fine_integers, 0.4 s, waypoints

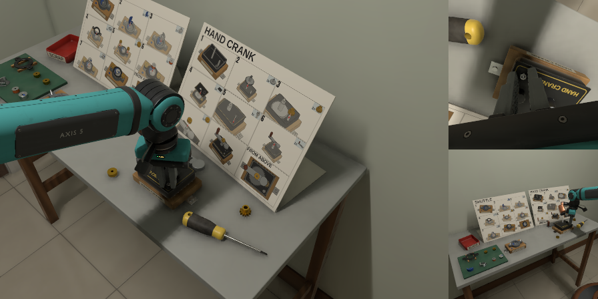R 536 132 865, 0 0 -100, -82 57 0, 14. Base. Camera 346 -488 1602, 34 62 -71, 88 -48 0
53645,13214,86473,14577,-27820,43,1418,0,0,0

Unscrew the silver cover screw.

53666,13177,86378,-2081,-31349,89,1418,-39,52,0
